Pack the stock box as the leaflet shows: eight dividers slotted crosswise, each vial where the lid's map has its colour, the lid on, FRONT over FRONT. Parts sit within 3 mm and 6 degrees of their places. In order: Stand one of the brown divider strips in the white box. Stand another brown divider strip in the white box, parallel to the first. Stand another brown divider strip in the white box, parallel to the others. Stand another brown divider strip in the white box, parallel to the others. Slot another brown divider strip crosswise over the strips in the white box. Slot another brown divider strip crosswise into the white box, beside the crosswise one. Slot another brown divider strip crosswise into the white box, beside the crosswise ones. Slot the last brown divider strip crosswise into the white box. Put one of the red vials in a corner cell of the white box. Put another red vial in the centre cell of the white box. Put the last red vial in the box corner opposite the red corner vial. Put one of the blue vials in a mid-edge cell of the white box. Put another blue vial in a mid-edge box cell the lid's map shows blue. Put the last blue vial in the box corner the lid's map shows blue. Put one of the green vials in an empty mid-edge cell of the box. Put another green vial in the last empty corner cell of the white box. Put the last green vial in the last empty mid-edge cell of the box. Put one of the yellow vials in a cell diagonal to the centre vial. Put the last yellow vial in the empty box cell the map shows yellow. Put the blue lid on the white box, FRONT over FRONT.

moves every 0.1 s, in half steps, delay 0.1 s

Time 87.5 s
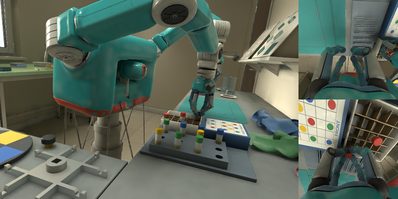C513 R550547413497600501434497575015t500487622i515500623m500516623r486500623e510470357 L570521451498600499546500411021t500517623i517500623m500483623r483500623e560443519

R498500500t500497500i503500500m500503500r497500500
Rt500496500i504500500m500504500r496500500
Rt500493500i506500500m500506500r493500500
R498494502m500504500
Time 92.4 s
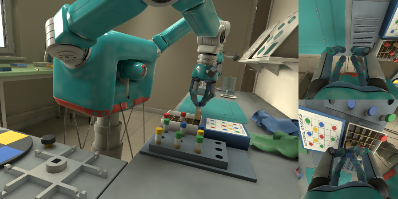C513 R546538402496600500434498575012t500488622i514500623m500514623r489500623e503463348 L570522451498600499546500411021t500517623i517500623m500483623r483500623e560443519

R498534500
R498536502498500500500
R498532500i479501488m501479487r519501489e510514506
R498526500e506508504
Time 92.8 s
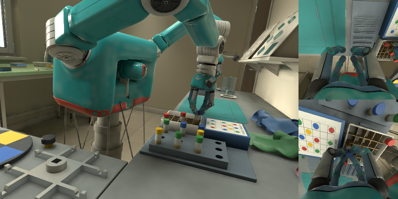C513 R546545402496600499434498575012t500488622i514500623m500514623r489500623e505466349 L570522451498600499546500411021t500517623i517500623m500483623r483500623e560443519

R498514500
Ri479501488m501480488r519501489
Ri479501488m501480488r519501489
Ri479501488m501480488r519501489
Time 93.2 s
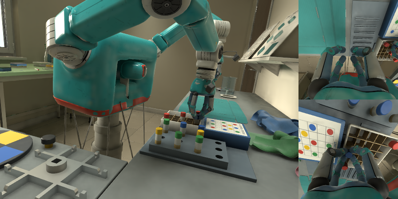C513 R546547402496600499434498575012t500488622i514500623m500514623r489500623e505467349 L570521451498600499546500411021t500517623i517500623m500483623r483500623e560443519

R498498502t500508495i484501491m501484491r514501492
Rt500503499i494500498m500494498r505500498
R498500502t500499500i501500500m500501500r499500500
Rt500498500i502500500m500502500r498500500
Rt500497500i503500500m500503500r497500500
Rt500496500i504500500m500504500r496500500
Rt500492500i506500499m500507499r491500499
